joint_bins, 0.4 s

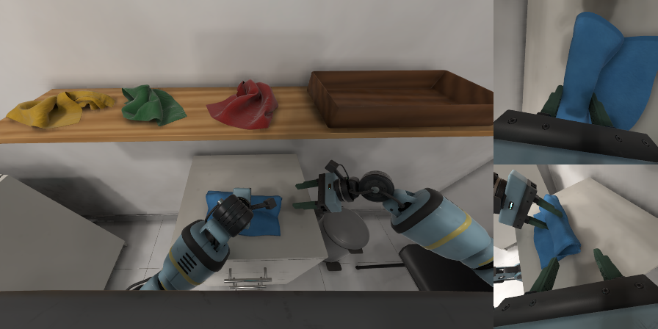R joints 52 54 -42 112 -92 51 -41, 471 -171 841, 23 74 -63, 95 -30 0, 66. L joints 41 3 -46 112 -6 -90 -48, 467 0 799, 58 -15 -80, -81 3 -59, 46. Torso joints 418. Base. Head 0 49. Camera 186 0 1323, 66 0 -75, 0 -100 0

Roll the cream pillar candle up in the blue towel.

128 128 128 128 128 128 128 154 112 143 109 135 82 172 146 93 128 128 128 128 128 128
